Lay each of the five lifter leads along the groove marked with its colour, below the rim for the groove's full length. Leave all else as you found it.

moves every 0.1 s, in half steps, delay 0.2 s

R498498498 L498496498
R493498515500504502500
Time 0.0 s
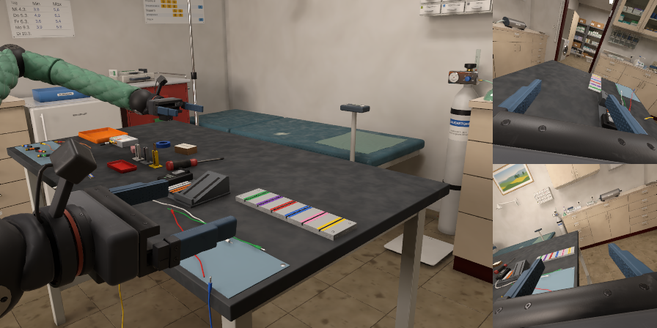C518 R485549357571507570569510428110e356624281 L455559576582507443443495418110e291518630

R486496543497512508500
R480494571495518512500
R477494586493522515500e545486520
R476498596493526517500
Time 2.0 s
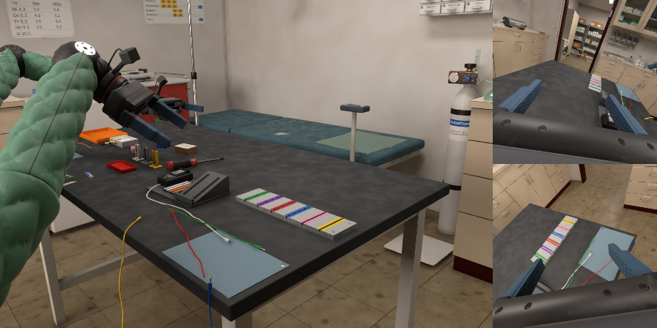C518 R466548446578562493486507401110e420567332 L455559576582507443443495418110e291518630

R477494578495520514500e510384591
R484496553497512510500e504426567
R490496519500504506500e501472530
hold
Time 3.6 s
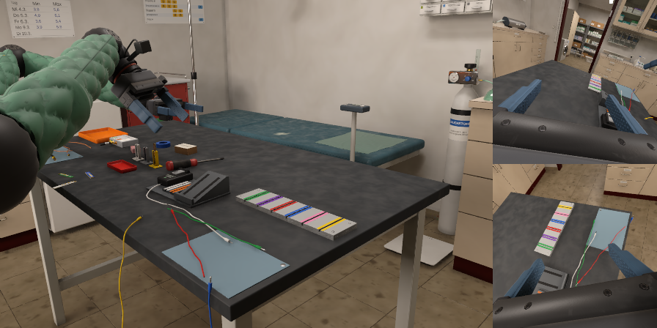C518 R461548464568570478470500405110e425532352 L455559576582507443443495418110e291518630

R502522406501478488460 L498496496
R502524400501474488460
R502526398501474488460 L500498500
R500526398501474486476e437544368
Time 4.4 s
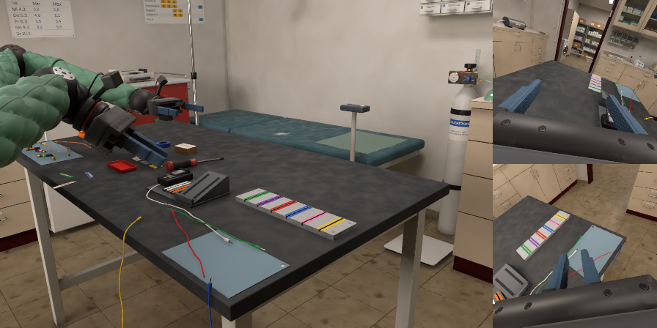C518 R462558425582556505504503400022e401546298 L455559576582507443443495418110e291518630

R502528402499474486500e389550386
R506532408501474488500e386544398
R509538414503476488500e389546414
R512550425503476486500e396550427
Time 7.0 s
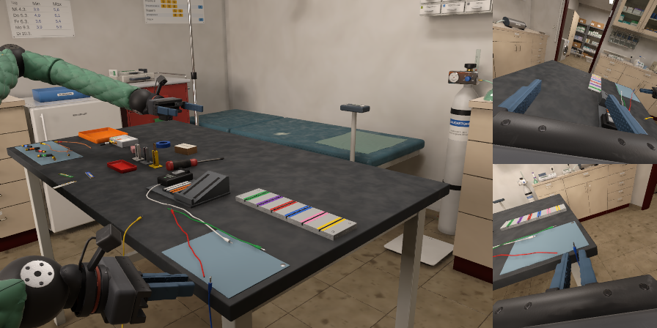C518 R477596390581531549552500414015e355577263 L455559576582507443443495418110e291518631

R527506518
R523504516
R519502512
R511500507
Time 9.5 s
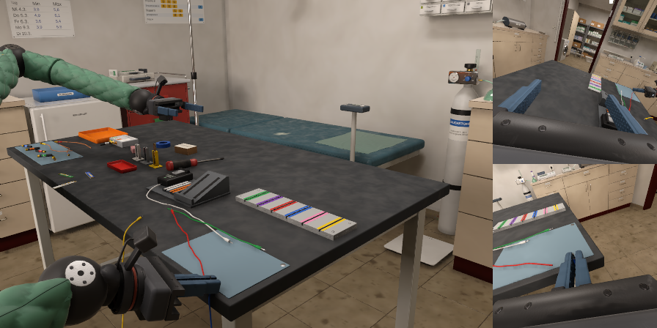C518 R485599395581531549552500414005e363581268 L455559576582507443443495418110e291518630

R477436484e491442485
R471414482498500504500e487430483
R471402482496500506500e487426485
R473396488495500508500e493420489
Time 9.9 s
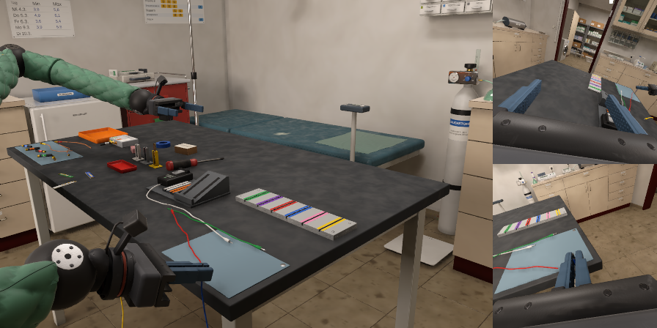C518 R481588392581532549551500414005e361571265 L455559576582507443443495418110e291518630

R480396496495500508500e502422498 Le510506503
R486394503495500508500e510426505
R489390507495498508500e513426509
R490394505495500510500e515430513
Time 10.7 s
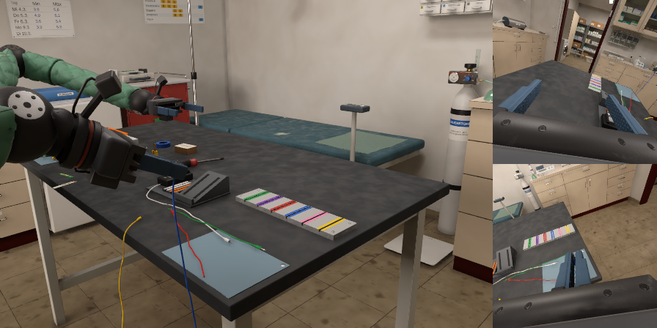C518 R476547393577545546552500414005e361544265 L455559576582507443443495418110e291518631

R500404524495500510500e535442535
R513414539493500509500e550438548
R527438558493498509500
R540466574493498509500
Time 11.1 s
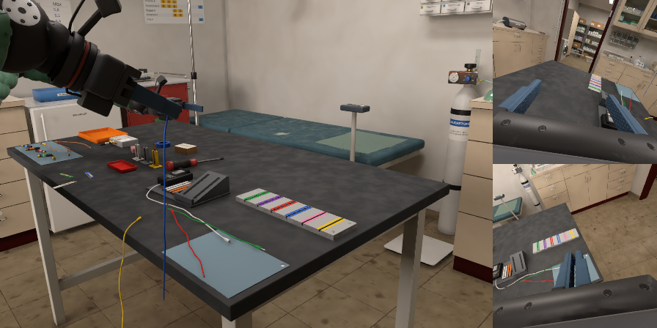C518 R475527397573552545552501414005e365530270 L455559576582507443443495418110e291518631

R548486580493498507500
R550494580495500508500e576470579
R548498576495500508500e570474578
R546498580495500508500e571480584
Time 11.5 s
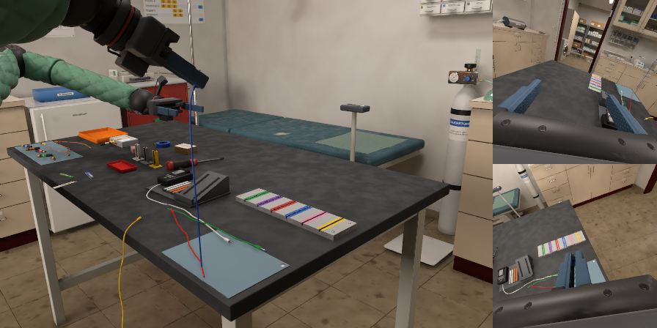C518 R486521414568560543553500415005e383519287 L455559576582507443443495418110e291518631

R548498580496498506500e569482588
R550498580496498506500e565484590
R548498578496498506500e561484591
R544500576496500506500
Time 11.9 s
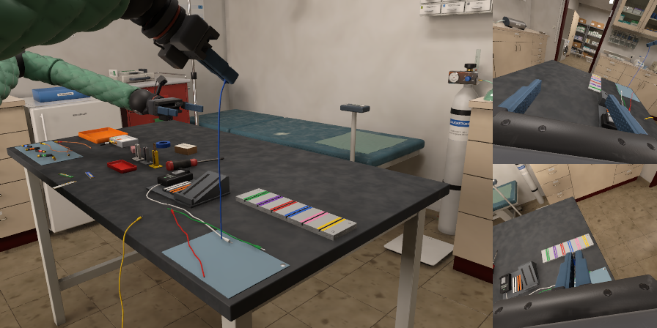C518 R497521431564565541554500416005e397514304 L455559576582507443443495418110e291518630

R539498565496500506500
R530498549498500504500
R516496525
R503496508500500500500
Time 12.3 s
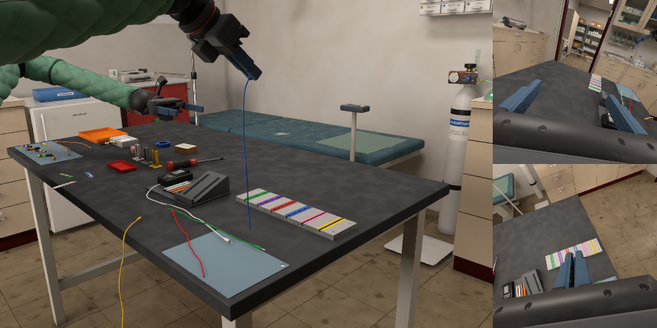C518 R506522445561569539554500416005e406511320 L455559576582507443443495418110e291518630

hold
R496496498
hold
hold
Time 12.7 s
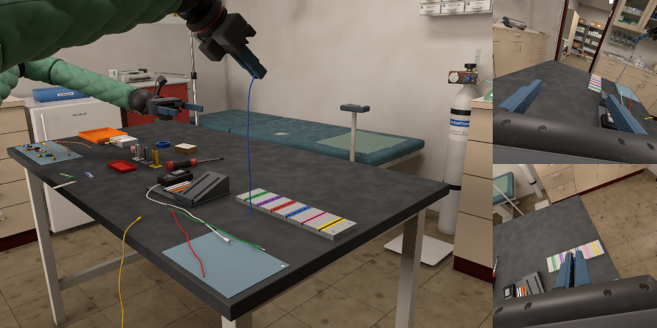C518 R507521447560569539554500416005e407511321 L455559576582507443443495418110e291518630

hold
hold
R496496498
L498496498
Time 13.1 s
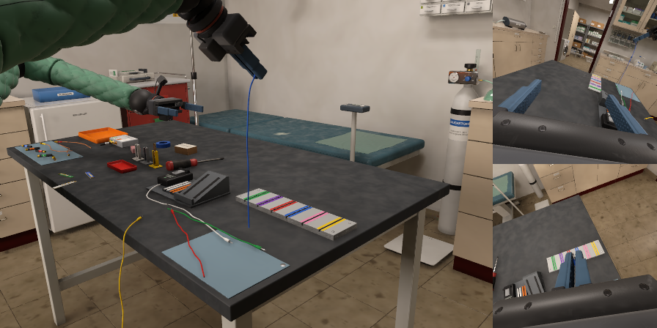C518 R507522447560569539554500416005e407511321 L455559576582507443443495418110e291518630

hold
hold
hold
hold
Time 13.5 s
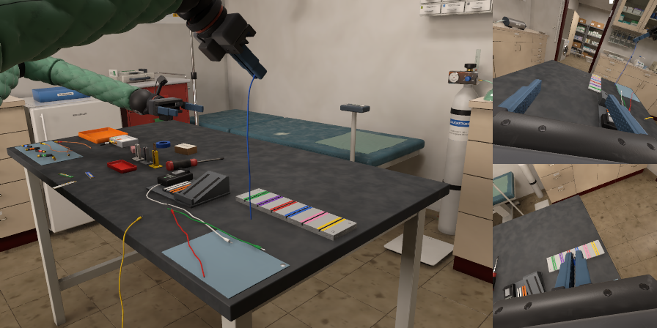C518 R507521447560569539554500416005e407511321 L455559576582507443443495418110e291518630

hold
hold
hold
hold
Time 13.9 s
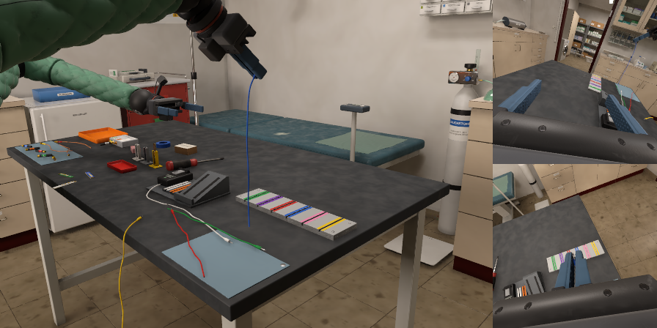C518 R507521447560569539554500416005e407511321 L455559576582507443443495418110e291518630

hold
hold
hold
R499508510498496504500
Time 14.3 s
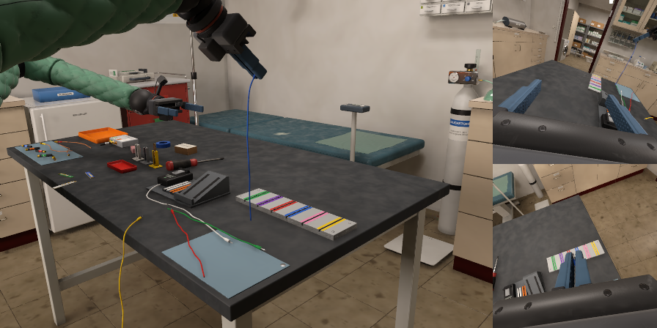C518 R507521447560569539554500416005e407511321 L455559576582507443443495418110e291518630

R502522526495492508500
R512542545493490509500
R527556556493490509500
R543564560496494506500
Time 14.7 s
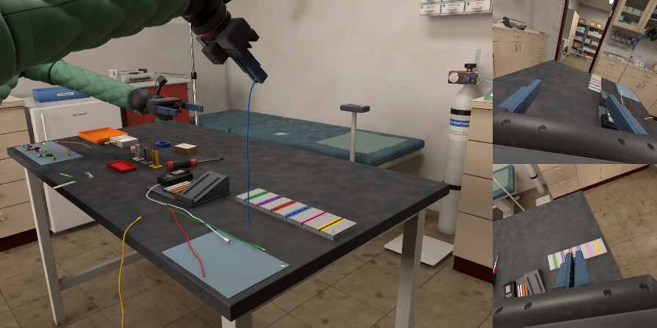C518 R508525450556572540557500418005e408512324 L455559576582507443443495418110e291518630

R556562555
R560562549
R564564549
R564566549502500496500e534544577 L496496498
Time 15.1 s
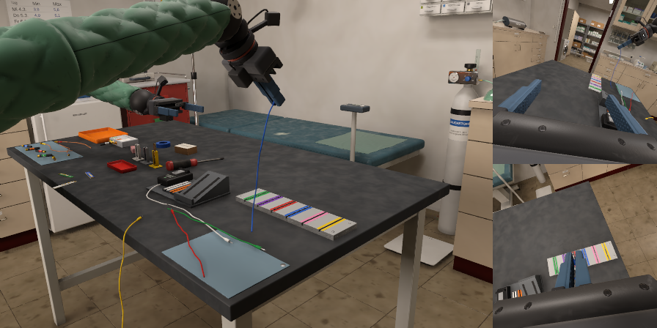C518 R520540464552576540561500420005e418520340 L455559576582507443443495418110e291518630

R562568547
R559570543
R557576543
R551582538502502496500
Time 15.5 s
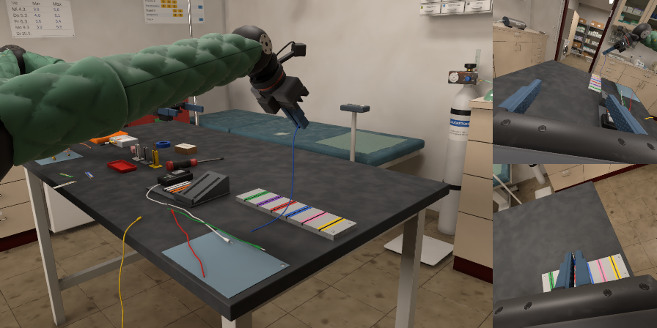C518 R532553473552575540561500421005e423526351 L455559576582507443443495418110e291518630

R545584536
R540590529
R536588525
R534582525
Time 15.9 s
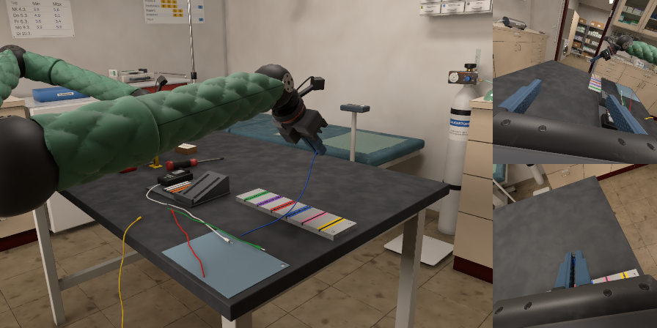C518 R544574482553574541560500420005e429540366 L455559576582507443443495418110e291518630

R532574527502502496500
R530556525502504496500
R530542523502504496500
R526530520500506498500
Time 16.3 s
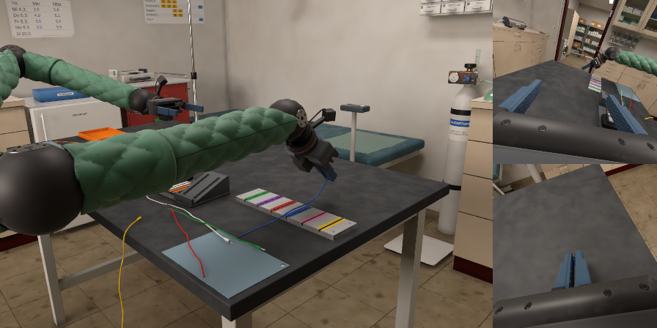C518 R551589487555573541560500420005e430548373 L455559576582507443443495418110e290518630

R521524518500506498500
R511510509
hold
hold
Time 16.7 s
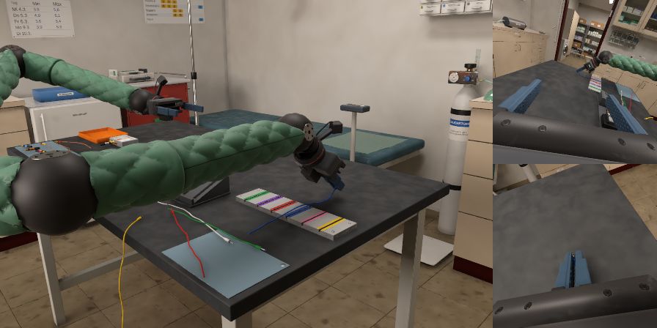C518 R557596491557572539557500418005e431553384 L455559576582507443443495418110e290518630

hold
hold
hold
R496496500
hold
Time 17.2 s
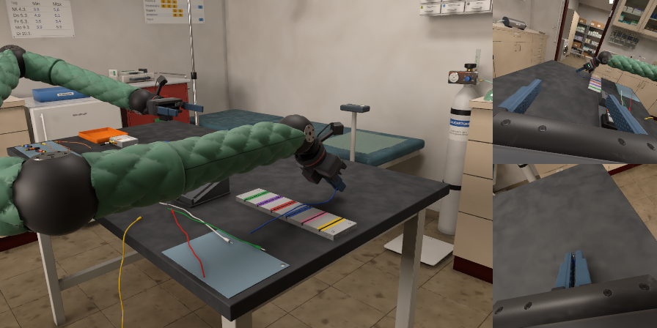C518 R557596491557572539557500418005e431553384 L455559576582507443443495418110e290518630

R496496500
hold
hold
R496494498500500500540
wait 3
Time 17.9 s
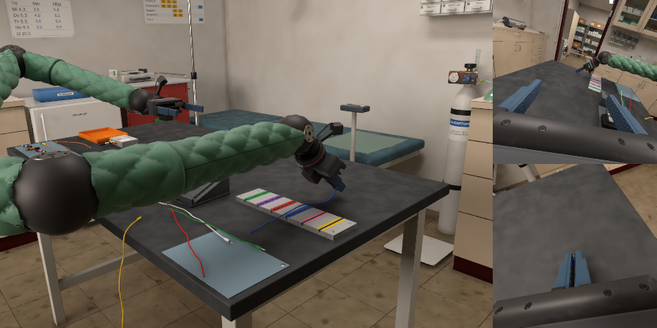C518 R556596491557572539557500418008e431553384 L455559576582507443443495418110e290518630

hold
hold
R496488498
R496474498502502498500
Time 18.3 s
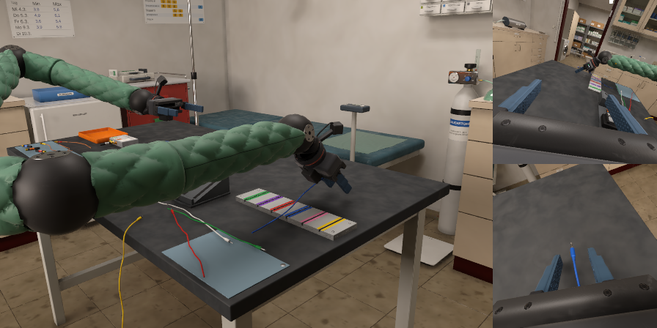C518 R556595491557572539557500418045e431553384 L455559576582507443443495418110e290518630

R483466483500508500500
R459466458500512502500
R441470437500516502500
R430478424500518502500e491462411
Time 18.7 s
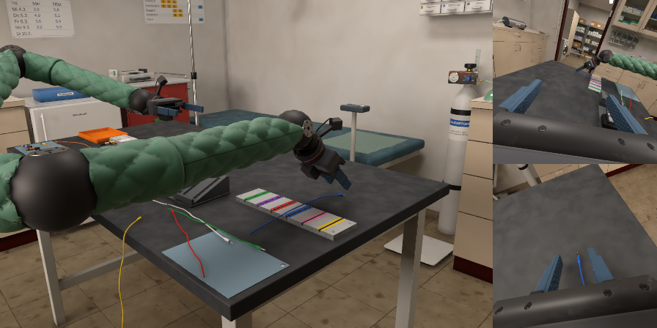C518 R555592490558572538555500416045e431550382 L455559576582507443443495418110e290518630

R428484426498518502500e487462419 L498496498
R430486428498516504500e484468424
R435488436500514504500
R450490448500512504500 L498496500
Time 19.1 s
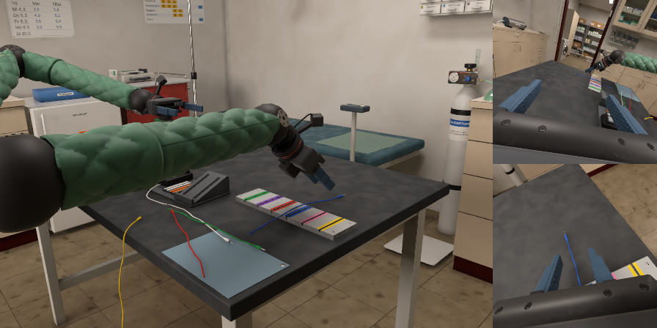C518 R540587475562573529543500410045e427539357 L455559576582507443443495418110e290518630

R467494465
hold
hold
R498496500500502500500
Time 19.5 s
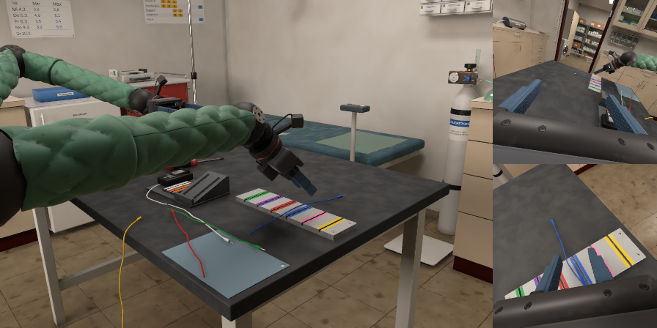C518 R531586466562574525537500407045e425536348 L455559576582507443443495418110e291518630

R496496498
R496496498500500500500
hold
R498498502500498500460
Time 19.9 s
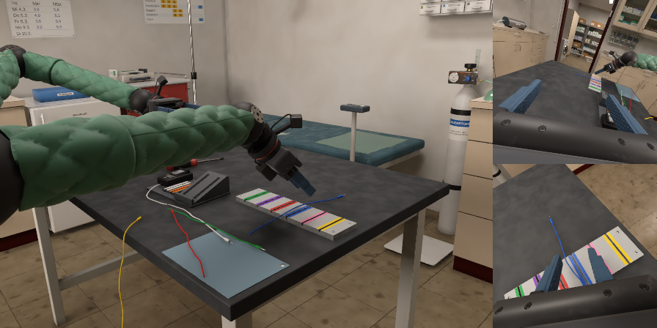C518 R531586466562574524536500407045e425536348 L455559576582507443443495418110e291518630

R499508516500490500460 L498498498
R500522530500480500460
R499536542500472500461
R499542542500472500500
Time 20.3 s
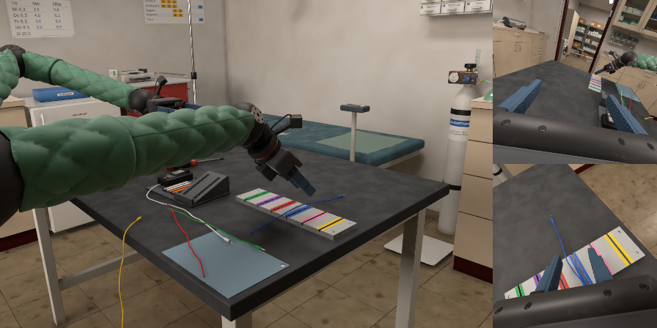C518 R531587467562574526539500408039e425537349 L455559576582507443443495418110e291518630

R498538528500480500500
R500526504
R503510488 L496494498
R508502481
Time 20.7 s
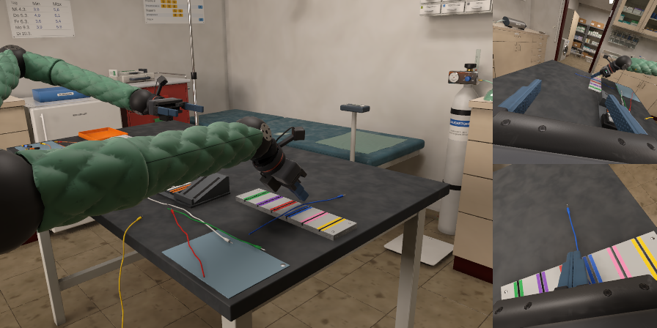C518 R532596475555575536555500416000e427545352 L455559576582507443443495418110e291518630

R510502477
R510502477
R508500481
R503500482e500504502
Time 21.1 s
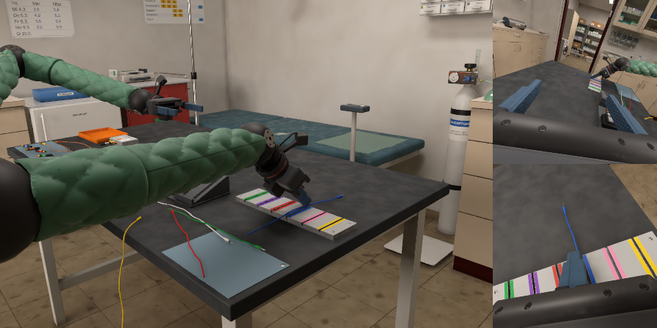C518 R534597472556574537555500417000e426546350 L455559576582507443443495418110e291518630

R489500487
R477500490
R469500485 L496496498
R470500477
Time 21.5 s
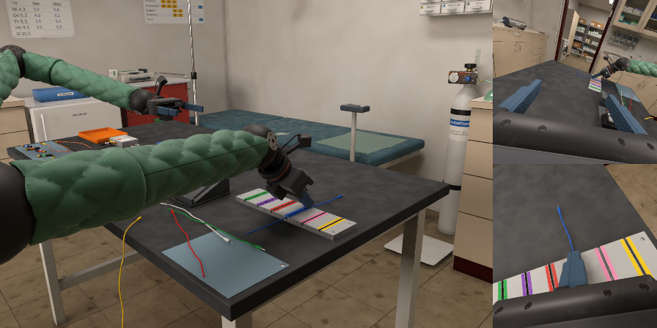C518 R534597470556574537555500417000e426546349 L455559576582507443443495418110e291518630

R472500472
R474500470 L498496498
R476500470
R476500472
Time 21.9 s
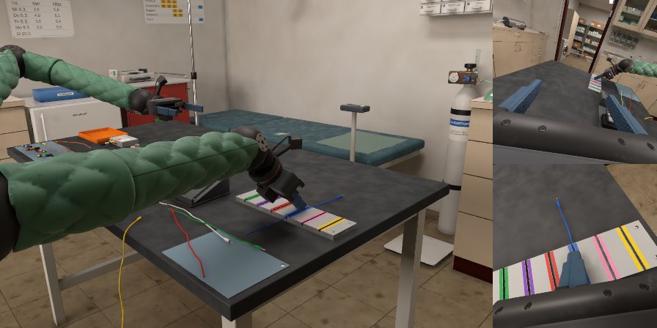C518 R528597465556574537555500416000e424544341 L455559576582507443443495418110e290518630

R476500472
R474500470
R476502472
R482502478e495502488
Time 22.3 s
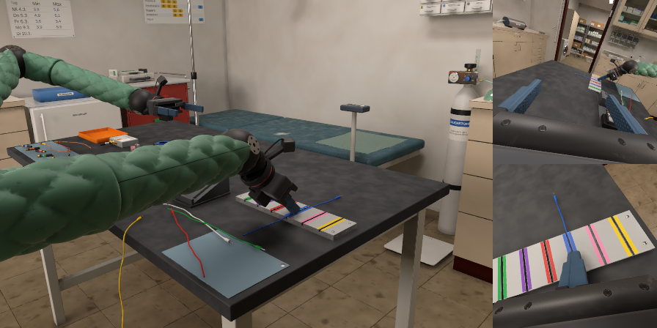C518 R524597460556574537555500416000e421544335 L455559576582507443443495418110e291518630

R485490485e498492498
R489478491498504502500
R487472507500518500500
R480478518500530498500
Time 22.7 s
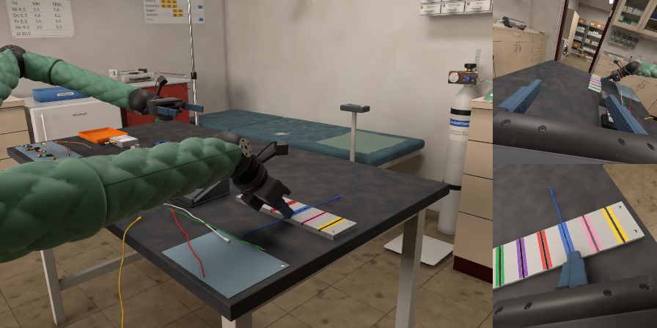C518 R521597457556574537555500416000e420543332 L455559576582507443443495418110e291518630

R478486524498538496500
R480490520498540496500
R478496520500540496500
R480496518500540496500
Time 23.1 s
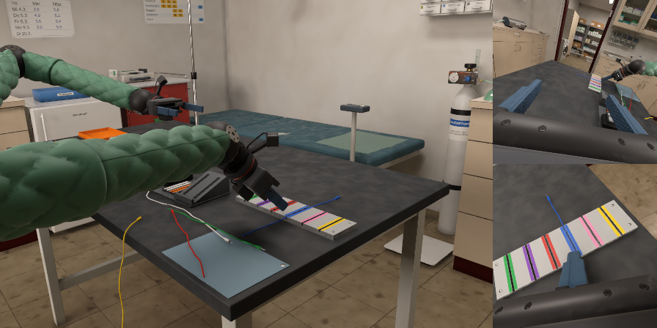C518 R518593460563574526539499408000e421538336 L455559576582507443443495418110e291518630

R480494518498540498500e516486568
R480494520498540498500e516484574
R478492520498540496500
R478496518498540496500
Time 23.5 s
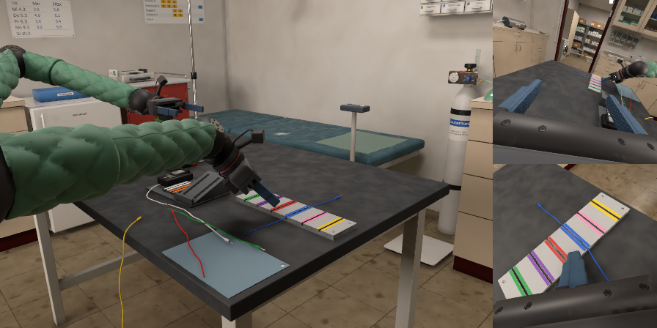C518 R514593464569572507511499401000e424536346 L455559576582507443443495418110e291518630

R479496516500540496500
R478496518500540496500
R480494518498538498500
R478494520498540498500
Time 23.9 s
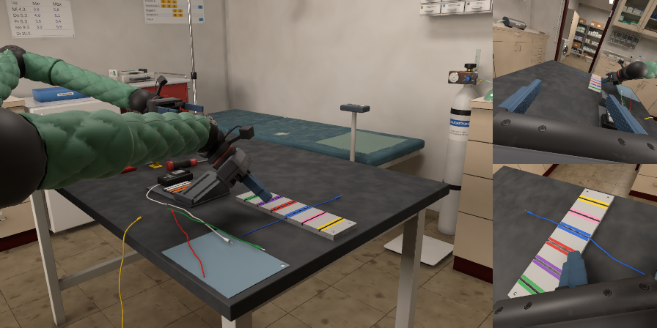C518 R510593468570570486482498402000e426533359 L455559576582507443443495418110e291518630

R476494520500540496500
R476496520500540496500
R478496518498540496500
R476496520498540498500
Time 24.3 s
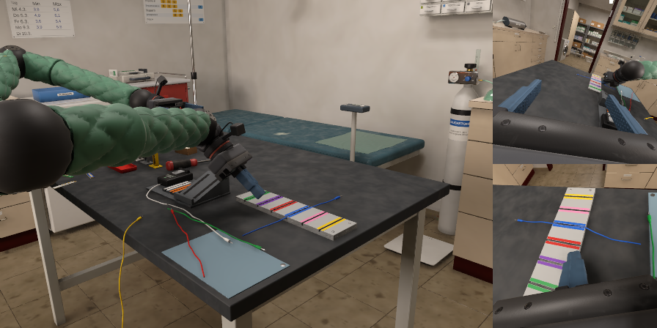C518 R506592473563569465452499412000e428534376 L455559576582507443443495418110e291518630

R476494520498538498500e499510582
R478494520500534496500e496498578
R485494513500522496500e495494558
Re498502530
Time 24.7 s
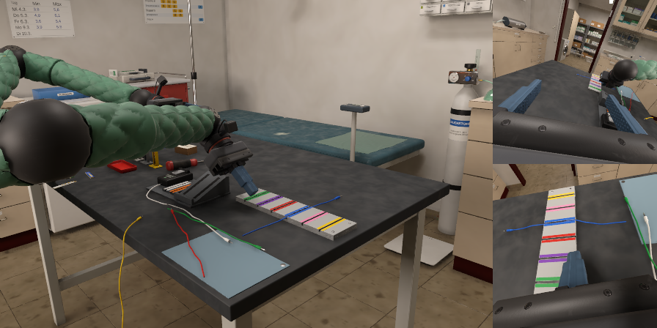C518 R502592478552567448430499429000e429534390 L455559576582507443443495418110e291518630

hold
hold
hold
R498496500
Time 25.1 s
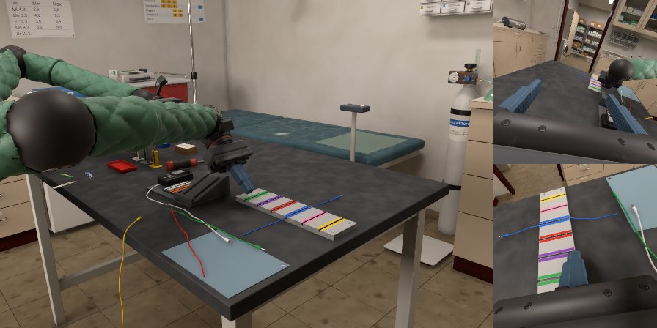C518 R501592479549567444425500434000e428533392 L455559576582507443443495418110e291518630

hold
R500496498
hold
hold
hold
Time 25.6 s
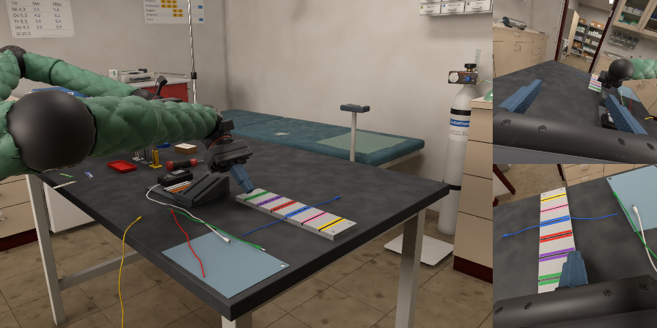C518 R501592479549567444425500434000e428533393 L455559576582507443443495418110e291518630

R517498489502500502540
R538500477502500502540
R561504463504502502540
R576506454504500504540
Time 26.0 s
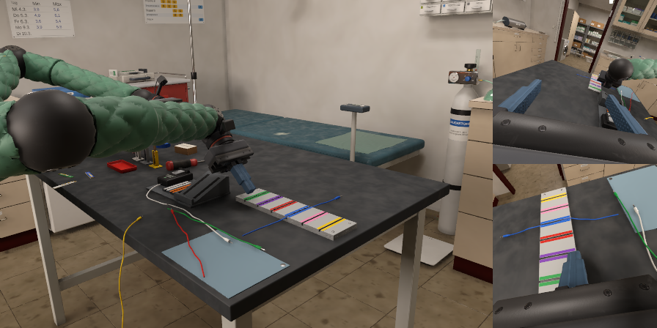C518 R504592478549568445425500434000e428534392 L455559576582507443443495418110e291518630

R584506451506500504538
R580504454506500504500
R567502461
R551502470502498500500
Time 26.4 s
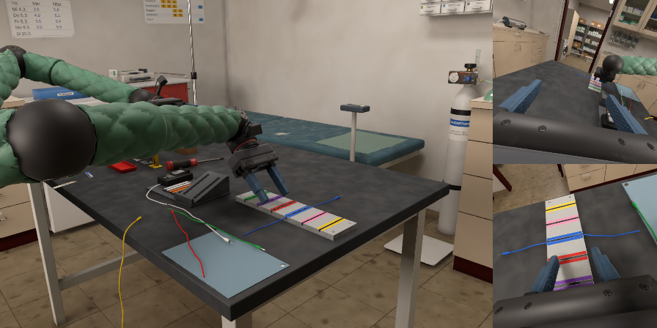C518 R520594469546571447425500434065e429537390 L455559576582507443443495418110e291518630

R526508482502498500500
R507514491
R498516500
R498514500
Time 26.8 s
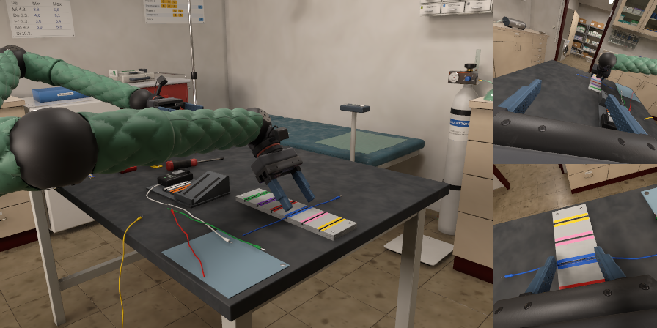C518 R529596463545572448425500434065e429540390 L455559576582507443443495418110e291518630

R496508500
R496510500
R498510498
R500512496
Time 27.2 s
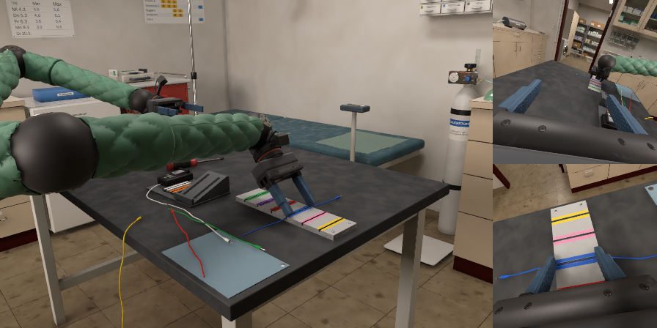C518 R529598464546572448425500434065e430541390 L455559576582507443443495418110e291518630

hold
R498510498
R498502498
R498494498
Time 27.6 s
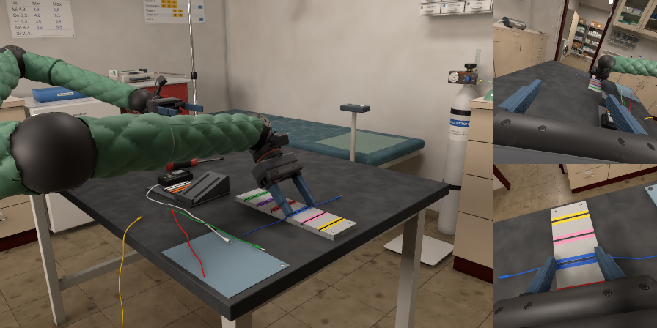C518 R529598464546572448425500434065e430541390 L455559576582507443443495418110e291519631

R498484498
R494476501
R481476512500500498500
R468484527498500498500
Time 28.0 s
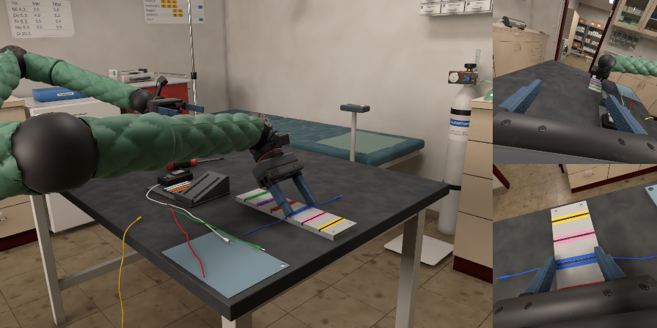C518 R529596464546572448425500434065e429539390 L456559576582507443443495418110e291518630

R452490546496500498500
R439490561496500496500
R432488569496500496500
R432486565494500496500
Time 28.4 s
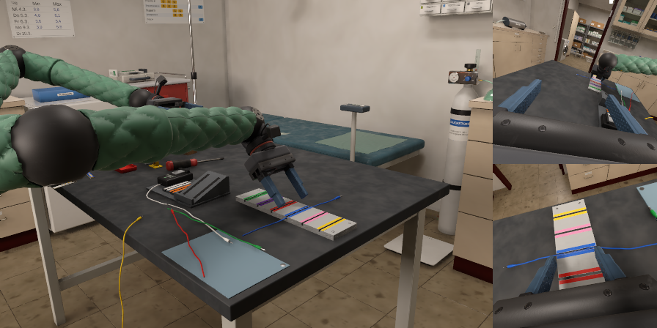C518 R522594471547570447425500434065e429537394 L455559576582507443443495418110e291518630

R446488552
R459490539498500498500
R478494518
hold
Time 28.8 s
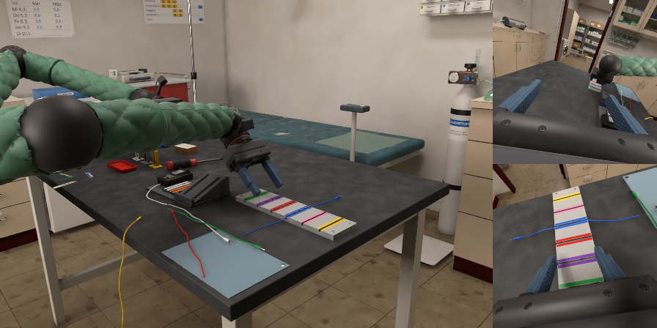C518 R510592484549568445425500434065e428536401 L455559576582507443443495418110e291518630

hold
hold
R492494475500498500460
R486494449502494502460
